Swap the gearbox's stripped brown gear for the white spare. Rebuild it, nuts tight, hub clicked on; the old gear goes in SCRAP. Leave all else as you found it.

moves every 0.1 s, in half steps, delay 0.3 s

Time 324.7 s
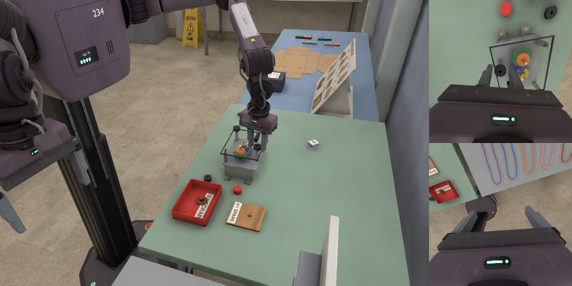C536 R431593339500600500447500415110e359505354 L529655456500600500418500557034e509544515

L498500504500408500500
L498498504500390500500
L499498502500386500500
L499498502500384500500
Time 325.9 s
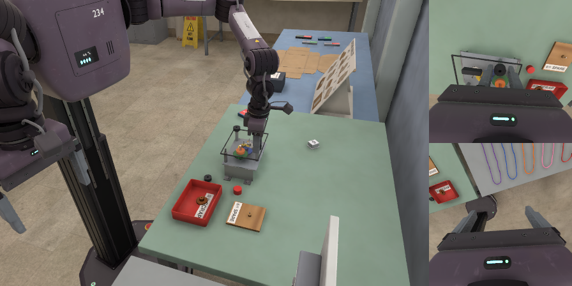C536 R431593339500600500447500415110e359505354 L529655456500600500482500402034e508555520

L497500501500384500500
L497500501500384500500e498514499
L499498502500386500500
L499498502500386500500
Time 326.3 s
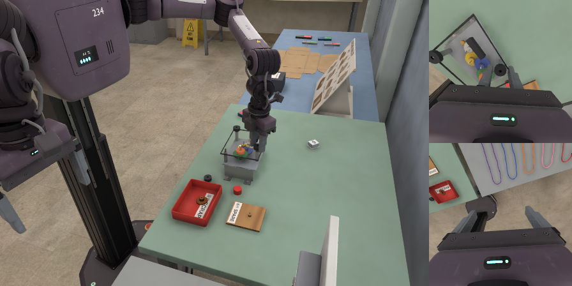C536 R431593339500600500447500415110e359505354 L529655456500600500564500423034e508559522

L498498504500384500500e498510499
L499498502500386500500e501498494
L497498501500386500500
L497500501500384500500e501500494
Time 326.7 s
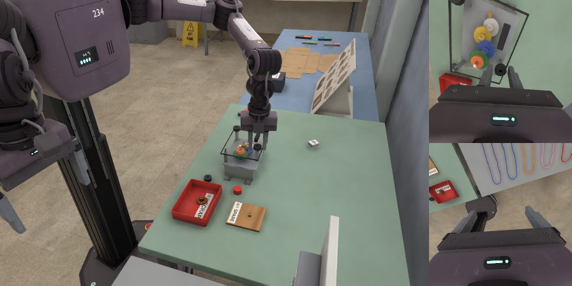C536 R431593339500600500447500415110e359505354 L529655456500600500600500500034e507563522

L499500502500384500500
L500498500500386500500e500506496
L496500503500392500466
L498498504500432500500
